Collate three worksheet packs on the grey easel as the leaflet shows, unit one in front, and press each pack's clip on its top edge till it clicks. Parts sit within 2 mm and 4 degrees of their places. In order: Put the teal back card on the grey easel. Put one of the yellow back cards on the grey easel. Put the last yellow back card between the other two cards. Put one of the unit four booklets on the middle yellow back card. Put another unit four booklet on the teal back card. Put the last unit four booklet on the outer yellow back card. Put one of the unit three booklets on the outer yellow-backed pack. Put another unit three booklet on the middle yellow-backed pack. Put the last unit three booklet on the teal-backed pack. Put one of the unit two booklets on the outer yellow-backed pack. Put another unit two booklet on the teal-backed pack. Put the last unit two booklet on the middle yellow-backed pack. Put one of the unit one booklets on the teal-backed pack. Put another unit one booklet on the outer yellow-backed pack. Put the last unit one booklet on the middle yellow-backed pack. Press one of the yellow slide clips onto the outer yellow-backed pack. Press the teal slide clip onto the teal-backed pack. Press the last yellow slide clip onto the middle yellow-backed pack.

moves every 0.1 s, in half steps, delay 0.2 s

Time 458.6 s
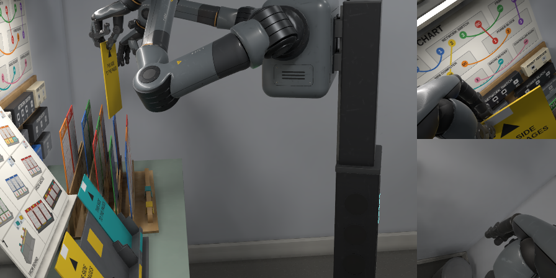C516 R427582784500600499424500565096t517487622i529606623m506607625r482607621e534547763 L430551655487598512599514493000t516459622i524446624m506446624r486458556e472565575

R502500500 L500528393500492486500e550458377
L500528393500492486500e563454383
L498528393500492486500e568468404
L496528395500492488500
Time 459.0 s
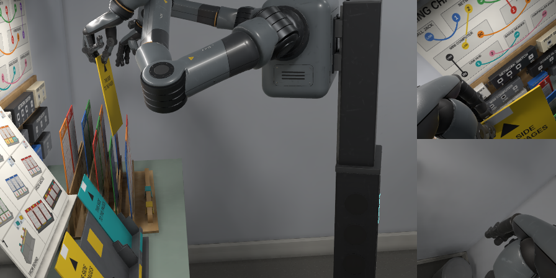C516 R427582784500600499424500565096t517487622i529606623m506607625r482607621e534547763 L430556634495599511600505498000t517459622i524446624m506446623r486457556e480559554

L494532396500492488500
L494534398500494486500
L494536398500494486500
L492538398500494486500
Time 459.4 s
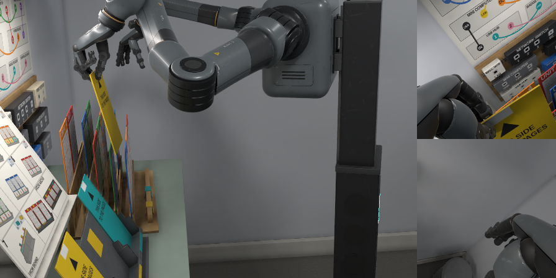C516 R427582784500600499424500565096t517487622i529606623m506607625r482607621e534547763 L429564608505599512600494504000t517459622i524446624m506446623r486457556e499557534

L492542398500496486500
L495544400500498486500
L495546402500498488500
L493546402500498488500
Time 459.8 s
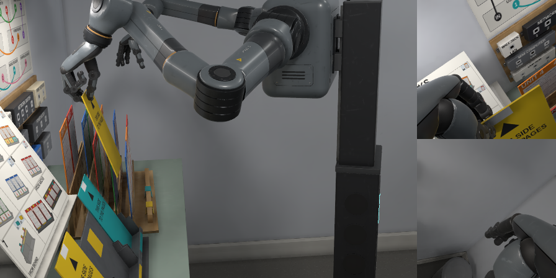C516 R427582784500600499424500565096t517487622i529606623m506607625r482607621e534547763 L428571588514598513599485507000t517459622i524446624m506446623r486457556e508560529

L493548402500498488500
L493550402498500490500
L493552404498500490500
L494554406501498492500
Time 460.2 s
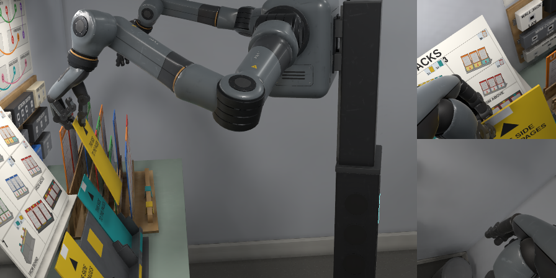C516 R427582784500600499424500565096t517487622i529606623m506607625r482607621e534547763 L427582566523596514597475508000t517459622i524446624m506446623r486457556e517564527

L493550414499498494500e509518505
L494546422499500496500e503518506
L494538436500500498500e501510504
L496530450
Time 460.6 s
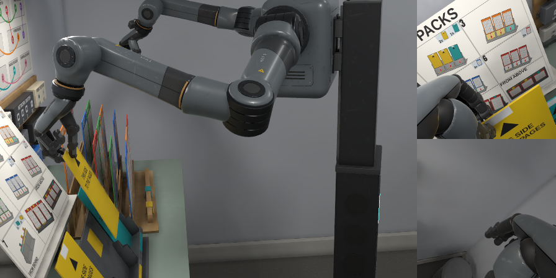C516 R427582784500600499424500565096t517487622i529606623m506607625r482607621e534547763 L426593545529594515595469508000t517459622i524446624m506446623r486457556e520567527

L497518468498500500500
L499512482
L499504492
hold
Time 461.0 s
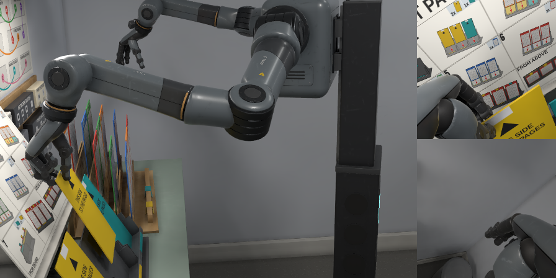C516 R427582784500600500424500565096t517487622i529606623m506607625r482607621e534547763 L425601533530594515594468508000t517459622i524446624m506446623r486457556e521568528

hold
L500508500502500500500
L500520498
L504538499504502501500
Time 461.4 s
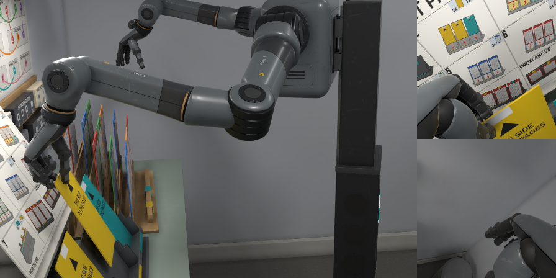C516 R427582784500600500424500565096t517487622i529606623m506607625r482607621e534547763 L424601533530594515595468508000t517459622i524446624m506446623r486457556e521569528

L510552500504502501500
L518560501
L523560503
L521550503
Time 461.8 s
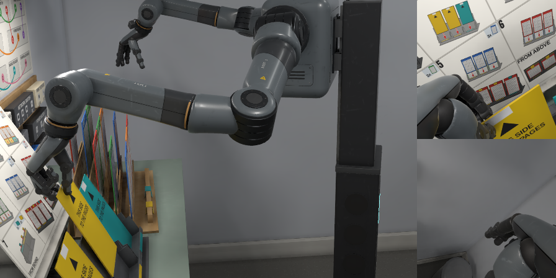C516 R427582784500600500424500565096t517487622i529606623m506607625r482607621e534547763 L426611533530594517595468507000t517459622i524446624m506446623r486457556e524573529

L518540501
L512528502
L506516501
L502506502502500500500
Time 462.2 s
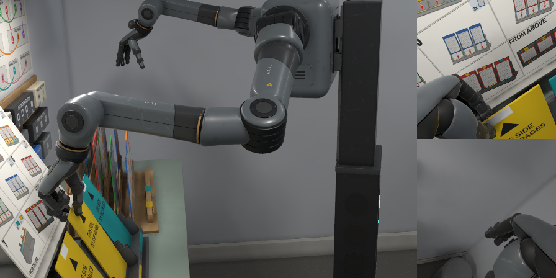C516 R427582784500600500424500565096t517487622i529606623m506607625r482607621e534547763 L430621533530594517595468507000t517459622i524446624m506446623r486457556e528576530

hold
hold
Lt504478490i499514494m500511494
Lt501492497i500505498m500504498
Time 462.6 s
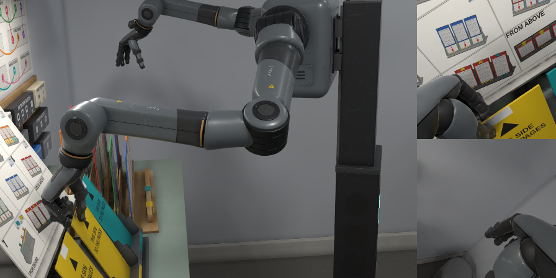C516 R427582784500600500424500565096t517487622i529606623m506607625r482607621e534547763 L431623533530594518595468506000t517459622i524446624m506446623r486457556e529577530

Lt500501500i500499500m500499500
Lt500501500
Lt500501500i500498500m500498500
Lt500501500i500498500m500498500
Lt500504500i500495500m500495500r500501502
Lt500506500i500495500m500495500r500501505
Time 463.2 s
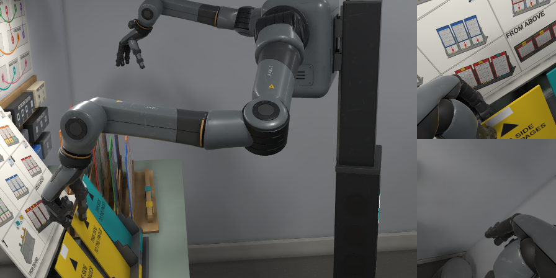C516 R427582784500600500424500565096t517487622i529606623m506607625r482607621e534547763 L431623533530594518595468506002t517462623i524443624m506444624r486457556e529577530

Lt500505501m500496501r500501505
Lr500501505
Lm500499501r500501505
L498494498t500501500r500501504
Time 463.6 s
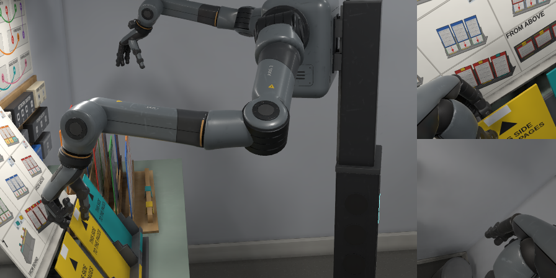C516 R427582784500600500424500565096t517487622i529606623m506607625r482607621e534547763 L431623533530594518595468506013t516468623i525438624m506439624r487458562e529577530

L494488499r500501503
L488480498
L484472498
L478460499r500500501
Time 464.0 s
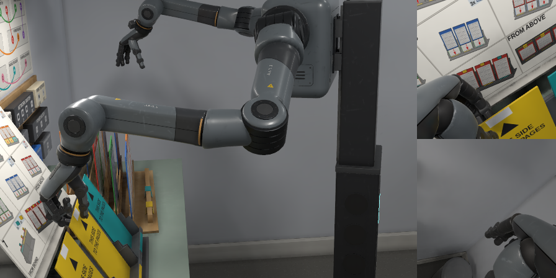C516 R427582784500600500424500565096t517487622i529606623m506607625r482607621e534547763 L429620533530594518595468506014t516469623i525438624m506438625r487460566e527576530

L474452504
L479454519498500502500
L484460541
L494468566499500504500
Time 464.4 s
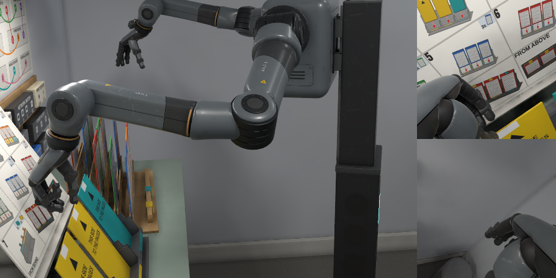C516 R427582784500600500424500565096t517487622i529606623m506607625r482607621e534547763 L424611535529594517595469506014t516469623i525438624m506438625r487460567e522573529

L501476587499500506500
L505480600499498504500
L504478603499498504500
L504478603499500506500
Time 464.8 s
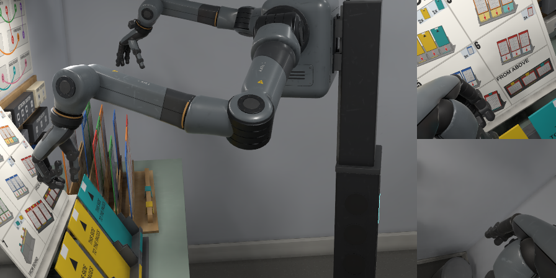C516 R427582784500600500424500565096t517487622i529606623m506607625r482607621e534547763 L423606550527595516596472507014t516469623i525438624m506438625r487460567e521574530

L504478605499500506500e479502507
L506480604497500507500
L508480604497500509500
L510484606497500509500
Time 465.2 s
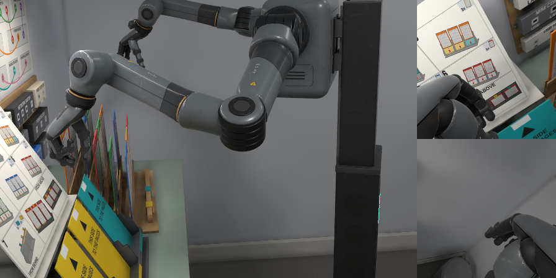C516 R427582784500600500424500566096t517487622i529606623m506607625r482607621e534547763 L424600575521597514597477509014t516469623i525438624m506438625r487460567e516575532

L514486605497498509500
L516490605498498510500
L518494604498500512500
L520498604496500513500
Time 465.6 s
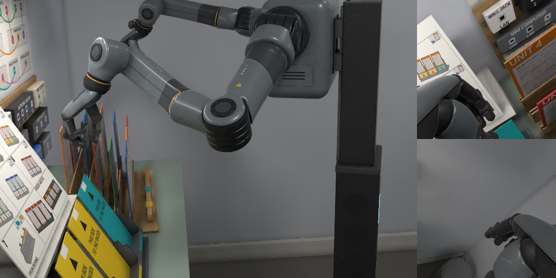C516 R427582784500600500424500566096t517487622i529606623m506607625r482607621e534547763 L426597596515598511598484510014t516469623i525438624m506438625r487460567e510576536

L522500604496500515500
L526502605494498515500
L528506603494498515500
L528508603495500517500e459514561
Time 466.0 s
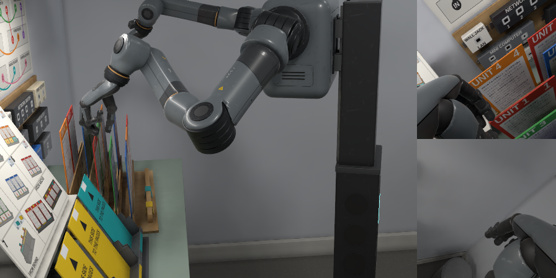C516 R427582784500600500424500565096t517487622i529606623m506607625r482607621e534547763 L430597619505600508599494511014t516469623i525438624m506438625r487460567e501580545

L530512603495500517500e460514567
L532512600495498517500e461516575
L532512600495498517500e464516584
L530512603495498517500e469512590
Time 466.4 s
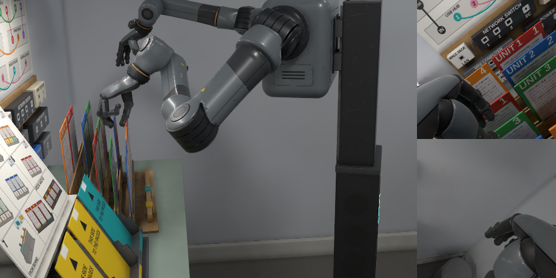C516 R427582784500600500424500566096t517487622i529606623m506607625r482607621e534547763 L437599644490599502599509513014t516469623i525438624m506438625r487460567e489584563

L525516599495500517500e476508591
L514522589494500515500e482504582
L501530575498500510500e488502569
L490534554499500506500
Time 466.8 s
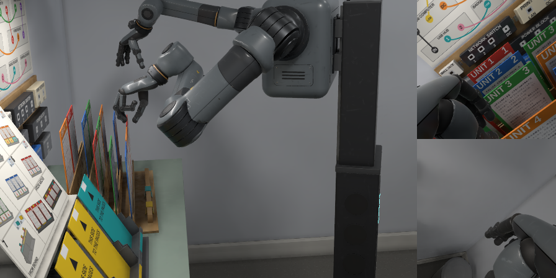C516 R427582784500600500424500566096t517487622i529606623m506607625r482607621e534547763 L442603666478597497597522513014t516469623i525438624m506438625r487460567e484586583

L483532535
L483522521
L489514510
L496506503
